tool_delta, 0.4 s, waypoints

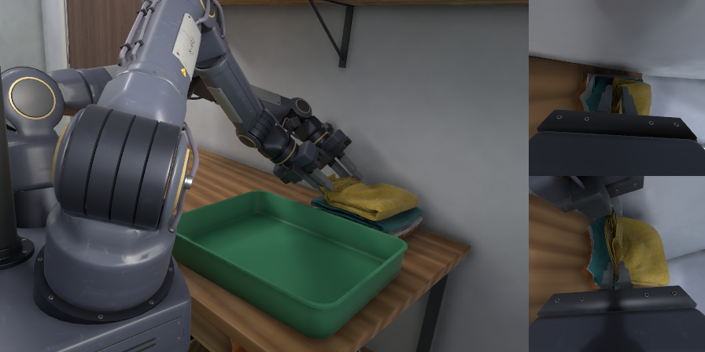R 171 306 923, 78 60 17, 58 -60 -55, 7. L 256 307 1013, 73 63 -27, 48 -75 -46, 16. Base. Camera 392, 3 30 95, 100 -8 0

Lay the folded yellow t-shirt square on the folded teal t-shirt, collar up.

R500502500500500500515 L500502500500500500505 B500500500
